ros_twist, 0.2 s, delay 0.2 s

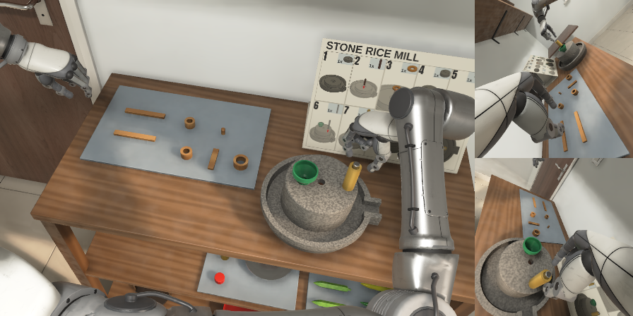R 606 -494 223, 0 -1 -100, 50 86 -1, 24, tips 14 23 134, 16 78 136, 7 47 79, -11 43 71. L 593 171 218, 26 -16 -95, -21 95 -22, 18, tips 15 -26 134, 17 -75 135, 7 -47 80, -11 -44 72. Camera -24 -406 934, 60 17 -78, 31 -95 2

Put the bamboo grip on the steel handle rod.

right_twist: {linear: {x: -0.213, y: -0.124, z: 0.036}, angular: {x: 0.00, y: 0.00, z: 0.00}}
right_gripper: {position: 0.024}
right_thumb: {thumb_x: 0.000, thumb_y: 0.000, thumb_z: 0.000}
right_index: {index_x: 0.000, index_y: 0.000, index_z: 0.000}
right_middle: {middle_x: 0.000, middle_y: 0.000, middle_z: 0.000}
right_ring: {ring_x: 0.000, ring_y: 0.000, ring_z: 0.000}
left_twist: {linear: {x: -0.003, y: -0.002, z: 0.002}, angular: {x: 0.00, y: 0.00, z: 0.00}}
left_gripper: {position: 0.019}
left_thumb: {thumb_x: 0.000, thumb_y: 0.000, thumb_z: 0.000}
left_index: {index_x: 0.000, index_y: 0.000, index_z: 0.000}
left_middle: {middle_x: 0.000, middle_y: 0.000, middle_z: 0.000}
left_ring: {ring_x: 0.000, ring_y: 0.000, ring_z: 0.000}
